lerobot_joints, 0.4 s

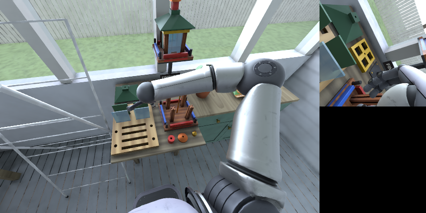R joints 124 36 57 117 -111 -75 83, 497 -93 996, -2 -23 -97, 100 -9 0, 20, tips 13 23 105, 20 55 106, 5 56 105, -8 34 56. Torso joints 774. Base. Head -15 51. Camera 124 -22 1441, 61 -17 -78, -27 -96 0
{"j1.pos": 123.8, "j2.pos": 35.8, "j3.pos": 57.1, "j4.pos": 116.7, "j5.pos": -110.8, "j6.pos": -74.7, "j7.pos": 83.4, "grip.pos": 25, "thumb_x.pos": 12.8, "thumb_y.pos": 22.8, "thumb_z.pos": 104.5, "index_x.pos": 20.1, "index_y.pos": 54.8, "index_z.pos": 105.6, "middle_x.pos": 4.8, "middle_y.pos": 56.1, "middle_z.pos": 105.1, "ring_x.pos": -8.1, "ring_y.pos": 33.6, "ring_z.pos": 55.6, "t1.pos": 773.7, "forward.pos": 0.0, "left.pos": 0.0, "turn_left.pos": 0.0, "pan.pos": -15.4, "tilt.pos": 51.0}

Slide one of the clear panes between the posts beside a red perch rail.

{"j1.pos": 115.0, "j2.pos": 12.2, "j3.pos": 56.3, "j4.pos": 95.3, "j5.pos": -109.1, "j6.pos": -81.4, "j7.pos": 79.0, "grip.pos": 17, "thumb_x.pos": 12.9, "thumb_y.pos": 25.6, "thumb_z.pos": 104.4, "index_x.pos": 19.4, "index_y.pos": 53.6, "index_z.pos": 105.6, "middle_x.pos": 5.8, "middle_y.pos": 53.5, "middle_z.pos": 104.9, "ring_x.pos": -9.1, "ring_y.pos": 33.6, "ring_z.pos": 55.6, "t1.pos": 772.4, "forward.pos": -0.1, "left.pos": 0.1, "turn_left.pos": 0.0, "pan.pos": -15.4, "tilt.pos": 51.0}
